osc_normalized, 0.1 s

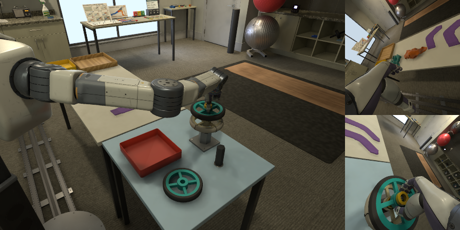R 592 -577 222, 0 0 -100, 96 28 0, 40, tips 15 20 124, 24 75 125, 5 75 125, -10 40 59, -21 40 54. L 405 476 397, 0 0 -100, -100 0 0, 96, tips 15 12 123, 21 -106 124, 4 -106 125, -13 -107 122, -28 -104 102. Base. Camera -328 -791 765, 77 34 -54, 40 -92 0

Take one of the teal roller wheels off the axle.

[0.003, 0.001, 0.093, 0.000, 0.000, 0.000, 0.47, -0.006, -0.022, 0.009, 0.001, 0.013, 0.003, 0.003, 0.010, 0.004, 0.000, 0.000, 0.000, 0.000, 0.000, 0.000, 0.000, 0.000, 0.000, 0.000, 0.000, 0.000, -1.00, 0.000, 0.000, 0.000, 0.000, 0.000, 0.000, 0.000, 0.000, 0.000, 0.000, 0.000, 0.000, 0.000, 0.000, 0.000, 0.000, 0.000, 0.000]
